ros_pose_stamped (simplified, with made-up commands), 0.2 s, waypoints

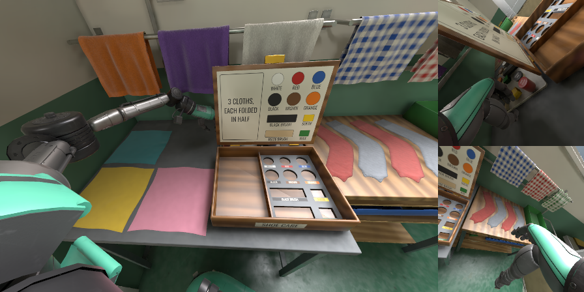R 404 -377 340, 0 0 -100, 100 0 0, 96, tips 15 -12 123, 21 106 124, 4 106 125, -13 107 122, -28 104 102. L 621 336 83, 25 -3 -97, -45 88 -14, 21, tips 16 -31 123, 21 -66 125, 4 -68 125, -12 -68 122, -28 -70 109. Base. Head 26 35. Camera 139 38 490, 65 36 -68, 43 -90 -6
right_pose: {position: {x: 0.4044, y: -0.3773, z: 0.3395}, orientation: {x: -0.707, y: -0.707, z: 0.000, w: 0.000}}
right_gripper: {position: 0.0960}
right_thumb: {thumb_x: 0.0149, thumb_y: -0.0120, thumb_z: 0.1231}
right_index: {index_x: 0.0211, index_y: 0.1056, index_z: 0.1242}
right_middle: {middle_x: 0.0039, middle_y: 0.1063, middle_z: 0.1253}
right_ring: {ring_x: -0.0126, ring_y: 0.1067, ring_z: 0.1216}
right_little: {little_x: -0.0282, little_y: 0.1043, little_z: 0.1022}
left_pose: {position: {x: 0.6215, y: 0.3359, z: 0.0828}, orientation: {x: -0.238, y: 0.963, z: -0.043, w: 0.118}}
left_gripper: {position: 0.0208}
left_thumb: {thumb_x: 0.0156, thumb_y: -0.0311, thumb_z: 0.1227}
left_index: {index_x: 0.0207, index_y: -0.0657, index_z: 0.1247}
left_middle: {middle_x: 0.0040, middle_y: -0.0680, middle_z: 0.1247}
left_ring: {ring_x: -0.0121, ring_y: -0.0681, ring_z: 0.1215}
left_little: {little_x: -0.0278, little_y: -0.0698, little_z: 0.1092}
base: {forward: 0.0000, left: 0.0000, turn_left: 0.000}
head: {pan: 0.451, tilt: 0.619}

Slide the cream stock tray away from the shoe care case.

right_pose: {position: {x: 0.4041, y: -0.3773, z: 0.3398}, orientation: {x: -0.707, y: -0.707, z: 0.000, w: 0.000}}
left_pose: {position: {x: 0.6390, y: 0.3111, z: 0.0528}, orientation: {x: -0.245, y: 0.962, z: -0.076, w: 0.097}}
left_gripper: {position: 0.0186}
left_thumb: {thumb_x: 0.0150, thumb_y: -0.0301, thumb_z: 0.1245}
left_index: {index_x: 0.0207, index_y: -0.0641, index_z: 0.1249}
left_middle: {middle_x: 0.0040, middle_y: -0.0647, middle_z: 0.1252}
left_ring: {ring_x: -0.0121, ring_y: -0.0637, ring_z: 0.1215}
left_little: {little_x: -0.0278, little_y: -0.0666, little_z: 0.1092}
base: {forward: 0.0002, left: 0.0001, turn_left: 0.000}
